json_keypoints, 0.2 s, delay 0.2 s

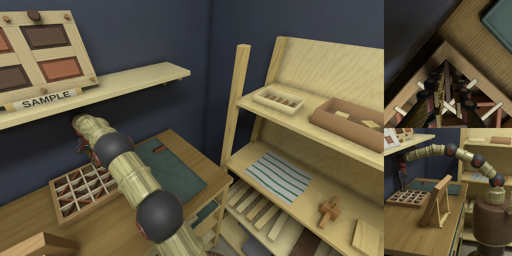R 788 -236 48, -1 0 -100, -91 -41 1, 13. Base. Camera 22 111 774, 38 -71 -59, -88 -48 0
{"arm": {"points": [789.3, -235.6, 167.6, 803.2, -228.9, 47.4, 773.3, -242.3, 47.7]}, "base": [0.0, 0.0, 0.000]}

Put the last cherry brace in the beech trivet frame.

{"arm": {"points": [786.3, -235.3, 185.1, 799.8, -228.1, 65.0, 769.7, -242.3, 65.3]}, "base": [0.1, -0.1, 0.000]}
